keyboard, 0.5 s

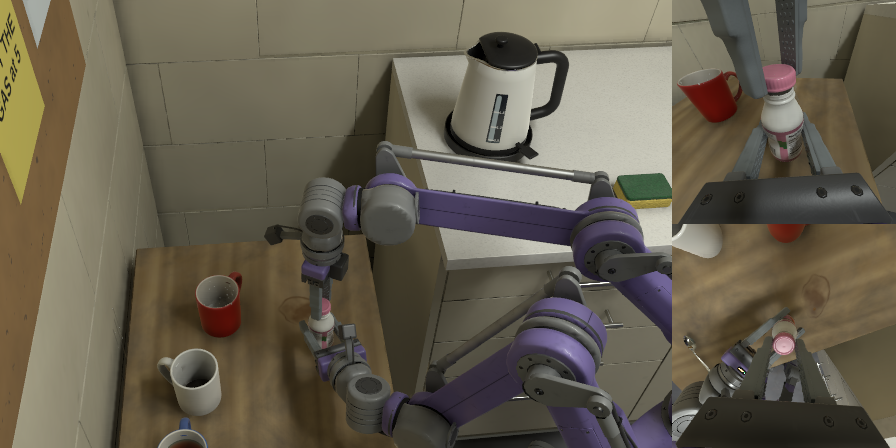R 1 1058 798, 0 100 0, 37 0 93, 33. L -5 1141 816, -34 34 88, 93 0 36, 41. Camera 1201, 2 73 68, 100 -3 0

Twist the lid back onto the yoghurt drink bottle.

R> f6 x6 L> x6
